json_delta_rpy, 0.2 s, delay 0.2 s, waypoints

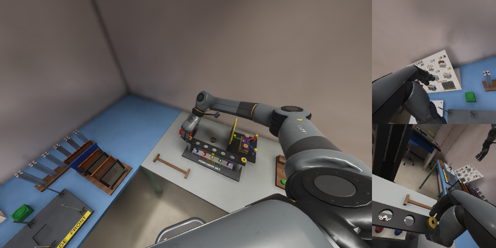R 519 -171 150, -3 4 -100, -43 90 5, 26, tips 16 25 123, 25 68 124, 6 67 125, -13 42 57. L 349 602 357, 0 0 -100, -23 -97 0, 96, tips 17 13 122, 29 -106 123, 6 -107 125, -18 -107 121. Base. Head -17 48. Camera 126 -23 721, 64 -20 -74, -30 -95 0

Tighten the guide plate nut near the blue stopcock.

{"right": {"position": {"x": 0.9, "y": -0.6, "z": 0.9}, "rotation": {"roll": 0.5, "pitch": -0.3, "yaw": 54.5}, "grip": 0.36, "thumb": {"thumb_x": 0.5, "thumb_y": -3.3, "thumb_z": 0.0}, "index": {"index_x": 0.2, "index_y": 4.1, "index_z": 0.7}, "middle": {"middle_x": 0.0, "middle_y": 5.5, "middle_z": -0.6}, "ring": {"ring_x": 0.2, "ring_y": -1.2, "ring_z": 9.1}}, "left": {"position": {"x": -0.7, "y": 0.2, "z": -0.2}}, "base": {"forward": 0.1, "left": 0.0, "turn_left": 0.0}}
